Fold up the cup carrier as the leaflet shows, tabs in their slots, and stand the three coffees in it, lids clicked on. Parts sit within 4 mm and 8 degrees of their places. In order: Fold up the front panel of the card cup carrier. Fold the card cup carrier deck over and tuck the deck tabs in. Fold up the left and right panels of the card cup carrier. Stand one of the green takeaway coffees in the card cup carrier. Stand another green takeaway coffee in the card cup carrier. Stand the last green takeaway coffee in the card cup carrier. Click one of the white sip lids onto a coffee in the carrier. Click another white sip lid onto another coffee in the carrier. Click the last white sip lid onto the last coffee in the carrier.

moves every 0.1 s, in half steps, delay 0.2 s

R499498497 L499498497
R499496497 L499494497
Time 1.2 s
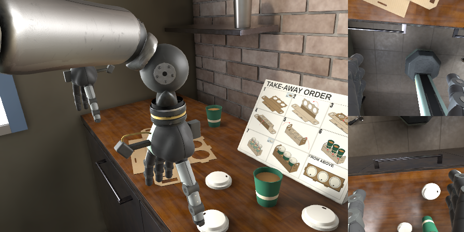C521 R496580359500600500451500587126t500425645i523574647m500574647r477574647e463499289 L433568452500600500548500412126t500576645i523426647m500426647r477426647e358497443

R499486497e501488504 L499486497e506488500
R497472497e503474503 L499474497e504474501
R496460499e503464503 L497462497e504462501
R497454497e500460506 L496452499e505458498
R499448497e497456508 L498446499e507454492
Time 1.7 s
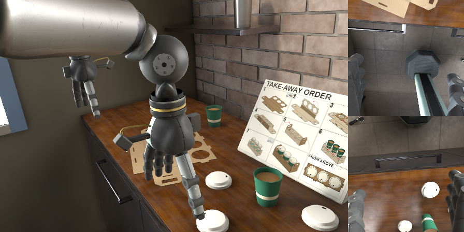C521 R496576359500600500451500587126t500425645i523574647m500574647r477574647e463496289 L433564452500600500548500412126t500576645i523426647m500426647r477426647e358494443

R499448497e497456508 L499446497e506454494
R499456497e500460506 L499454497e507458498
R498458499e502460505 L499458497e506460500
R498458499e502460505 L499460497e506460500
R499458497e502460505 L499458497e504460499
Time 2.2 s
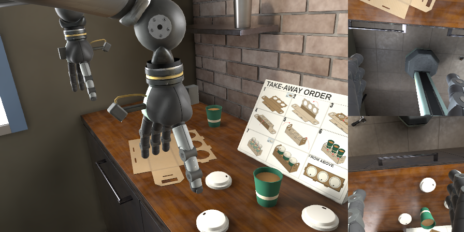C521 R496563358500600500451500587126t500425645i523574647m500574647r477574647e462484290 L433551452500600500548500413126t500576645i523426647m500426647r477426647e358482442

R499458497e502460505 L497456497e504458499
R499460497e503460503 L497458497e506460502
R499458497e503460503 L499458497e506460502
R499456497e502460505 L499456497e507458498
R499454497e501460504 L499454497e505456498
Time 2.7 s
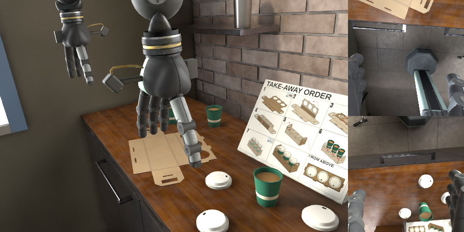C521 R497552359500600500451500587126t500425645i523574647m500574647r477574647e462472290 L433540452500600500548500413126t500576645i523426647m500426647r477426647e358471442

R497458497e501460504 L499458497e506460500
R497466497e505464504 L497466497e505464504
R499478497e508472503 L497478497e504472508
R498490499 L499490497
hold
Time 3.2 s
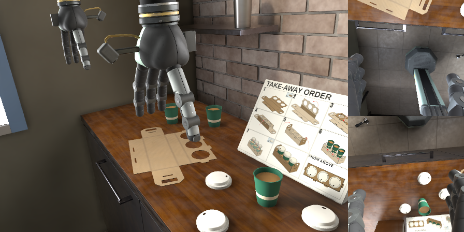C521 R497541358500600500451500587126t500425645i523574647m500574647r477574647e463461289 L433529452500600500548500412126t500576645i523426647m500426647r477426647e358459443

hold
hold
L497496497
hold
B503504501
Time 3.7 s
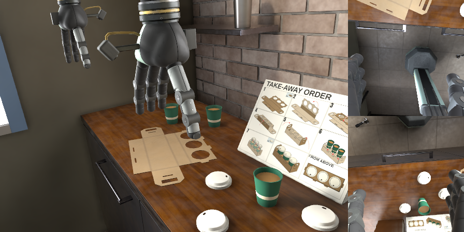C521 R497541359500600500451500587126t500425645i523574647m500574647r477574647e463459290 L433529452500600500548500412126t500576645i523426647m500426647r477426647e358458443

B508511502
B513520503
B518528504
B523536506
R495498509 B527542507
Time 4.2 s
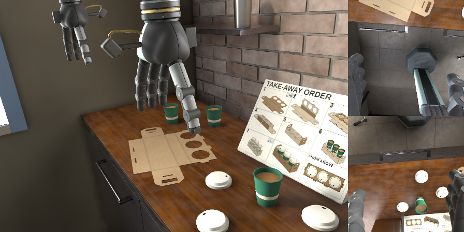C521 R497541365500600500451500587126t500425645i523574647m500574647r477574647e464459295 L433528457500600500549500413126t500576645i523426647m500426647r477426647e358458448

B531547508
B534551508
B535554508
B537557509
B537558510
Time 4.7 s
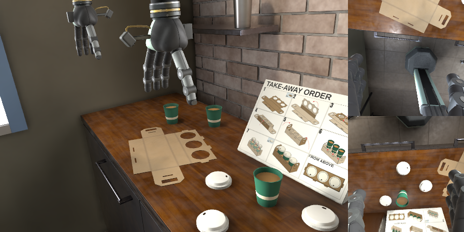C521 R498541400500600500448500585126t500425645i523574647m500574647r477574647e466459326 L431529490500600500551500414126t500576645i523426647m500426647r477426647e357458476

B537557510
B537556509
B535552508
B532549508
B528544507
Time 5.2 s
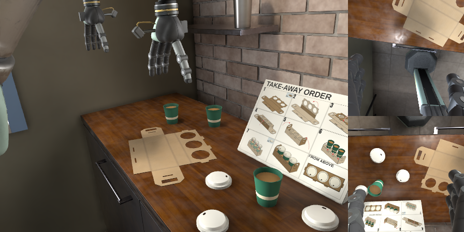C521 R497541442500600499445500584126t500425645i523574647m500574647r477574647e469459366 L427529530500600499554500416126t500576645i523426647m500426647r477426647e354458513

B525538506
B521532505
B516525504
B511517503
B506508502
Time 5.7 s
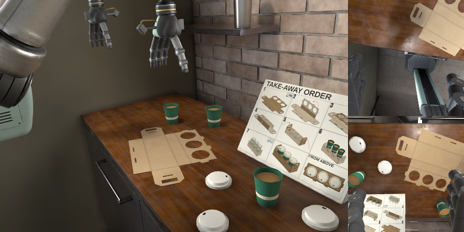C521 R496541470500600499443501582126t500425645i523574647m500574647r477574647e469459396 L424529557500600499556500417126t500576645i523426647m500426647r477426647e351458540

hold
hold
hold
hold
hold
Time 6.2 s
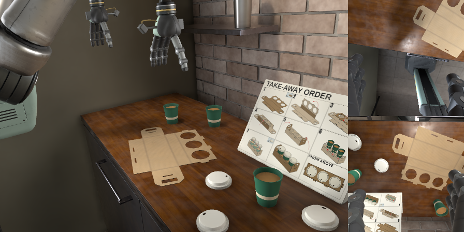C521 R496541474500600500443500582126t500425645i523574647m500574647r477574647e470459402 L424528560500600500557500418126t500576645i523426647m500426647r477426647e350457545

hold
hold
hold
hold
L494520494e496504505
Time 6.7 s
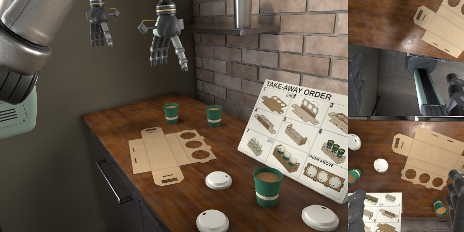C521 R496541475500600499443500582126t500425645i523574647m500574647r477574647e470459402 L424529561500600499557500418126t500576645i523426647m500426647r477426647e350458545

L487548493e487510512
L481572493
L477586494
L476594491
L476590489
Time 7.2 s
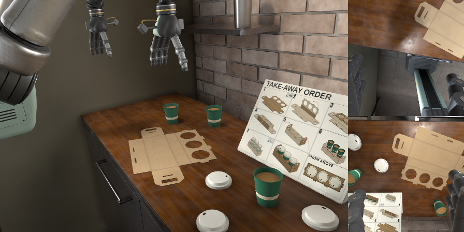C521 R496541474500600500443500582126t500425645i523574647m500574647r477574647e470459402 L421540560499600500557500418126t500576645i523426647m500426647r477426647e347460548

L480570491
L486548491
L494526494
hold
L499498497
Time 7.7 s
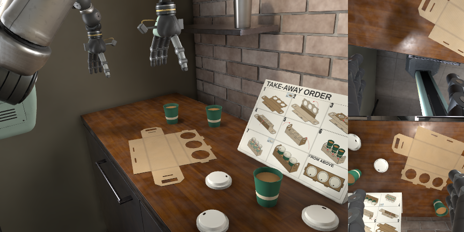C521 R496541475500600500443500582126t500425645i523574647m500574647r477574647e470459402 L416560558500600500557500418126t500576645i523426647m500426647r477426647e343469556

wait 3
L497496497
hold
L498496495
hold
hold
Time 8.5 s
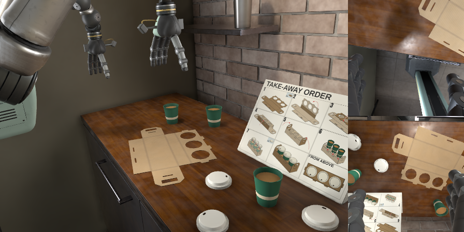C521 R496541474500600500443500582126t500425645i523574647m500574647r477574647e470459402 L416560558500600500557500418126t500576645i523426647m500426647r477426647e342469557

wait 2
L497498501500498500500
L494496504501494498500
L490494509501488496500
L486492514499484496500
L484490520499480496500
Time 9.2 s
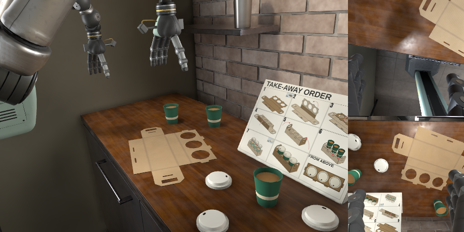C521 R496541474500600500443500582126t500425645i523574647m500574647r477574647e470459402 L416560559500600500558500419126t500576645i523426647m500426647r477426647e342469557

L480488525498476493500e472504501
L477488528498472493500e467504499
L475488529496468492500e461510501
L472490530497464490500e457514502
L470490532495460490500e453516500
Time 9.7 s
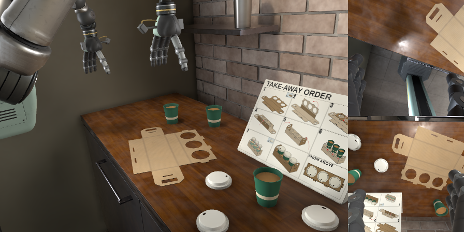C521 R496541475500600500443500582126t500425645i523574647m500574647r477574647e470459402 L411558565506600499573495432126t500576645i523426647m500426647r477426647e333471557

L468492531491458488500e451522501
L467496528490456488500e448528503
L467500527488454487500e448534503
L470506525486452486500e448540503
L473510522483452488500e452544504
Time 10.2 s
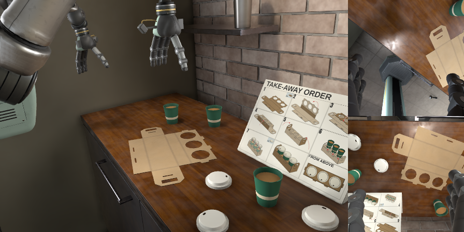C521 R496541475500600500443500582126t500425645i523574647m500574647r477574647e470459402 L404556574517599496592483465126t500576645i523426647m500426647r477426647e318477558

L477514517479452486500e454548503
L481518510475452487500e458554504
L490524503473452486500e463566508
L499528497471454487500e471572511
L510530491466456488500e481568510
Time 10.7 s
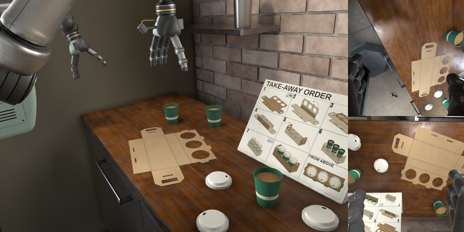C521 R496541475500600500443500582126t500425645i523574647m500574647r477574647e470459402 L397559580533594489594469514126t500576645i523426647m500426647r477426647e304491558

L521532484464460489500e489574513
L532534475460462492500e498580518
L544540467457464495500e513582522
L556552456450468497500e527596525
L568562448447474500500e546600527
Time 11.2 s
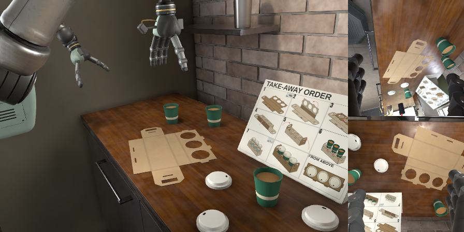C521 R496541475500600500443500582126t500425645i523574647m500574647r477574647e470459402 L402568578549584476576472559126t500576645i523426647m500426647r477426647e299512562

L577568438445478506500e563594527
L587566429445482510500e578586526
L590562420449486518500e592580522
L593548417456488522500e603564520
L596540409460490528500e614552515
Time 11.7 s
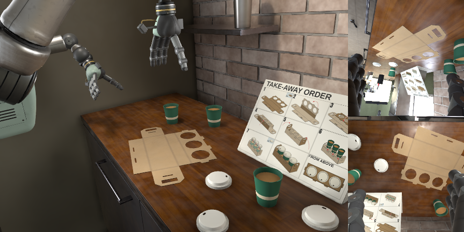C521 R496541475500600500443500582126t500425645i523574647m500574647r477574647e470459402 L421585563555567451558512581126t500576645i523426647m500426647r477426647e312536568

L591534407467492533500e617534510
L586528403475496536500e621520505
L580524406483498536500e623504499
L573522407489498536500e624494493
L564518410497496539500e622484486
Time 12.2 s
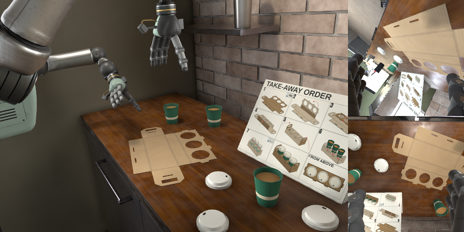C521 R496541475500600500443500582126t500425645i523574647m500574647r477574647e470459402 L447596539542560432542554574126t500576645i523426647m500426647r477426647e342548572

L556516416503496539500e619472481
L550514426510496538500e616464473
L544514437515496535500e611454468
L537514450520494533500e605446463
L532510463523490530500e591444460
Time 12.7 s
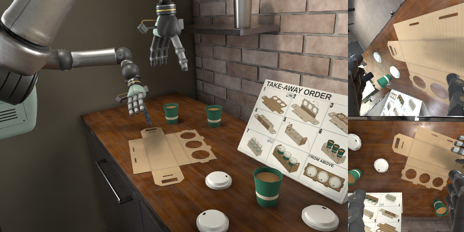C521 R496541474500600500443500582126t500425645i523574647m500574647r477574647e470459402 L464602516521570432517566573126t500576645i523426647m500426647r477426647e374543568

L531508473527488527500e586442454
L527506484530488523500e577442451
Re501504509 L525500494531486520500e566442451
L522498504531486515500e558446451
L524492511532486511500e552442450
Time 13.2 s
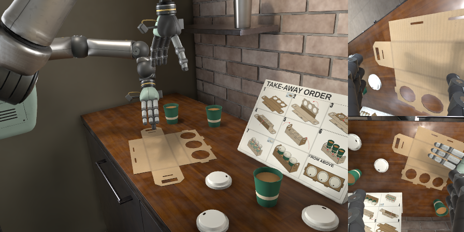C521 R496541474500600500443500582126t500425645i523574647m500574647r477574647e469460402 L473606508504586450494550586126t500576645i523426647m500426647r477426647e398528558

L521494514531484509500e546454448
L521486518530486506500e538456452
L520484522527486503500e534458453
L516484521525488502500e526464458
L516480521523488500500e522470463
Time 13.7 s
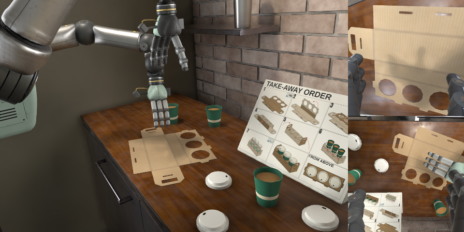C521 R496541474500600500443500582126t500425645i523574647m500574647r477574647e470459402 L480605511499597476477523595126t500576645i523426647m500426647r477426647e410513545

L513482517520490499500e518478468
L510484514515492499500e515480471
L508488513513492500500e514486473
L505488510509494499500
L501494504
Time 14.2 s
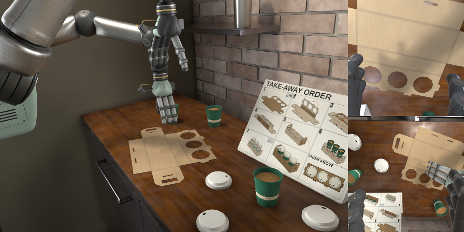C521 R496541474500600500443500582126t500425645i523574647m500574647r477574647e470459402 L484601517499600496467504594126t500576645i523426647m500426647r477426647e415505536

L497496501503500499500
hold
hold
hold
hold
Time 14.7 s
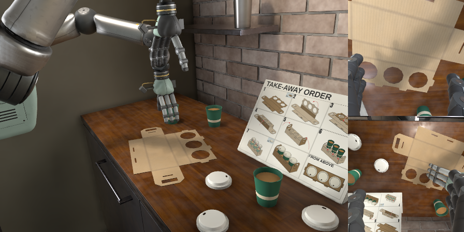C521 R496541474500600500443500582126t500425645i523574647m500574647r477574647e470459402 L486599519500600500464500593126t500576645i523426647m500426647r477426647e416504535

hold
L496500501
L495500502
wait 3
Lt500501500i500499500m500499500r500499500
Lt500507496i500493497m500493497r500493497
Lt500516490i500483491m500483491r500483491
Lt500522484i500479488m500479488r500479488
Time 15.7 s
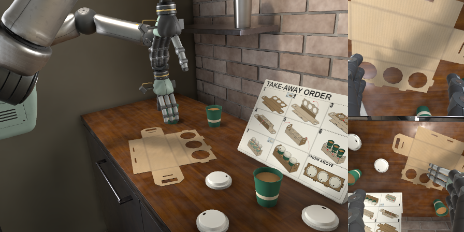C521 R496541474500600500443500582126t500425645i523574647m500574647r477574647e470459402 L485600519500600500464500593126t500576645i523425646m500425646r477425646e416504535

Lt500522482i500481487m500481487r500481487
Li500485489m500485489r500485489
hold
hold
Li500499498m500499498r500499498
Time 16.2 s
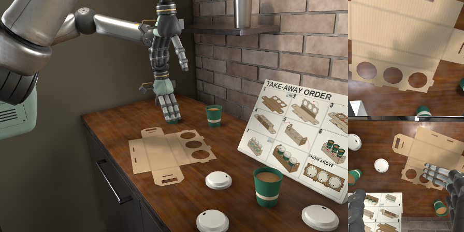C521 R496541474500600500443500582126t500425645i523574647m500574647r477574647e470459402 L485599519500600500464500593126t500600627i523400631m500400631r477400631e416504535

R492508499501498498500t500502500i500498500m500498500r500498500 L498506499t500498503i500503502m500503502r500503502
R479530499498492495500t500506500i500494500m500494500r500494500 L498526499t500494506i500507504m500507504r500507504
R467556499496484492500t500509500i500491500m500491500r500491500 L496550499t500490509i500510506m500510506r500510506
R451580500495476490500t500511500i500489500m500489500r500489500 L496570501t500488510i500511507m500511507r500511507
R442596501496472488500t500510500i500489500m500489500r500489500e516520521 L499574502t500487510i500511507m500511507r500511507
